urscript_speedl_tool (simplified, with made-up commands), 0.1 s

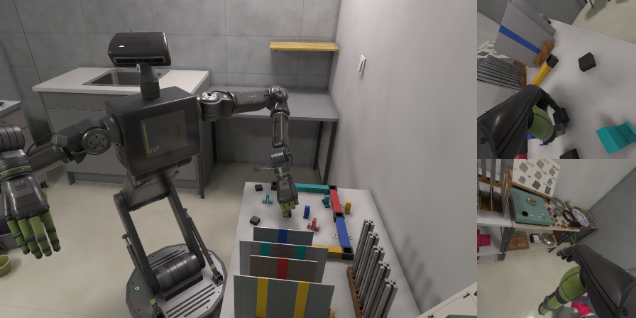R -431 485 510, 0 100 0, 61 0 -80, 96, tips 15 -12 123, 21 106 124, 4 106 125, -13 107 122, -28 104 102. L 188 776 925, 27 96 -4, 12 1 99, 15, tips 17 -25 124, 16 -64 125, 6 -45 62, -10 -43 56, -22 -42 51. Base. Camera 793, 0 50 87, 100 0 0

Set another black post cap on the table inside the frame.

right: speedl(in_tool([0.000, 0.000, 0.000, 0.00, 0.00, 0.00]), a=5)
right: rq_move(0)
right: set_thumb([0.000, 0.000, 0.000])
right: set_index([0.000, 0.000, 0.000])
right: set_middle([0.000, 0.000, 0.000])
right: set_ring([0.000, 0.000, 0.000])
right: set_little([0.000, 0.000, 0.000])
left: speedl(in_tool([0.000, 0.000, 0.000, 0.00, 0.00, 0.00]), a=5)
left: rq_move(218)
left: set_thumb([-0.005, 0.055, 0.010])
left: set_index([-0.005, -0.051, 0.010])
left: set_middle([0.000, 0.000, 0.000])
left: set_ring([0.000, 0.000, 0.000])
left: set_little([0.000, 0.000, 0.000])
set_base([0.000, 0.000, 0.00])
